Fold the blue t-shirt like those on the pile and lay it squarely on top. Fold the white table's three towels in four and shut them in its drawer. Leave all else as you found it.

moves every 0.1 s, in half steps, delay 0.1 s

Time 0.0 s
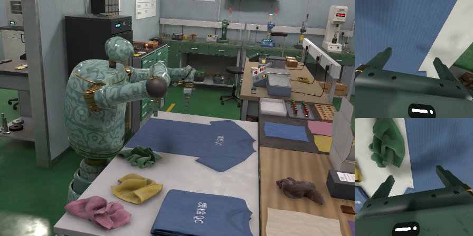C519 R482646677500600500509500600110e484592605 L524665768500600501508499600110e471625815

hold
B499501500
B495505499
R498498501 L498498501 B490510497
L497498503 B486516495
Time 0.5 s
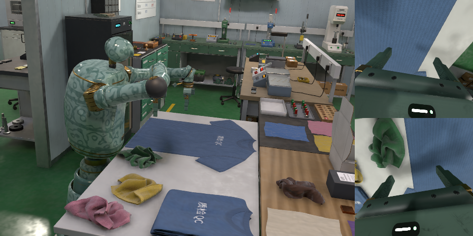C519 R481646677500600500509500600110e483592606 L523666769500600501508499600110e470625816

B481520494
R498500501 B477525493
B473528492
B470532490
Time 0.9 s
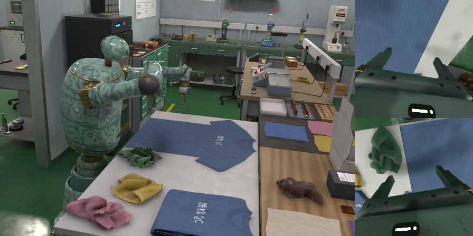C519 R473646686500600500511500599110e475592613 L517665777500600501510499599110e465625823

B468535490
B466537489
B464538489
B463539488
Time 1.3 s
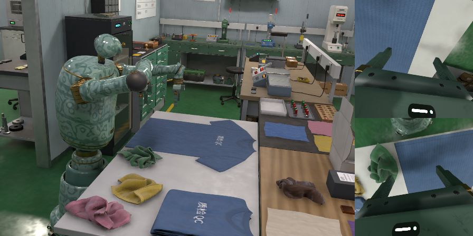C519 R460646699500600500514500599110e460592626 L507665789500600501513499599110e457625836

B464539489
B465538489
B466537489
B468534490
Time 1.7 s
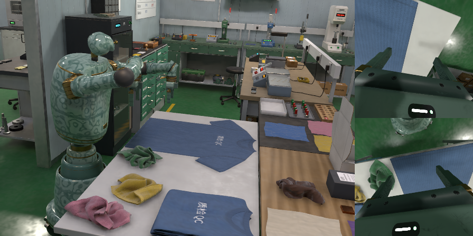C519 R447646715500600500517500598110e444592641 L497665803500600500516499599110e448625852

B470531491
B474528492
B477525493
B482520494
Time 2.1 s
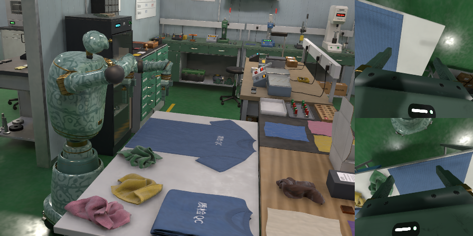C519 R436646727500600500520500598110e432592654 L488665814501600500519499598110e441625865

B486515495
B491510497
hold
hold
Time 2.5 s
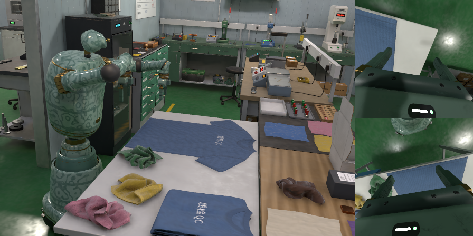C519 R432646733500600500521500598110e425592661 L485665819501600500520500598110e438625871

hold
hold
hold
hold
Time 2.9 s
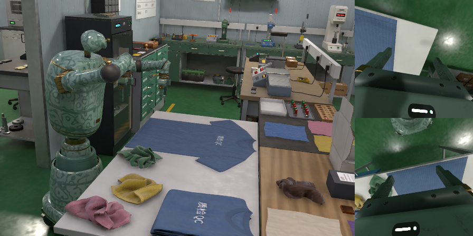C519 R432646733500600500521500598110e425592661 L485665819500600500520499598110e438625872

hold
hold
B500501499
B499504498
B499508495
